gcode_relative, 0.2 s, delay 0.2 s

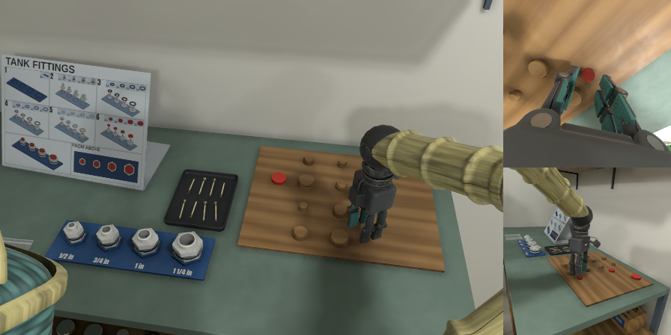R 684 -407 56, 0 0 -100, -87 -49 -1, 39. Base. Camera -39 -262 869, 73 11 -67, 14 -99 -1

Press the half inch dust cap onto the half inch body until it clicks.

G91 G1 X0.4 Y-0.5 Z0.1
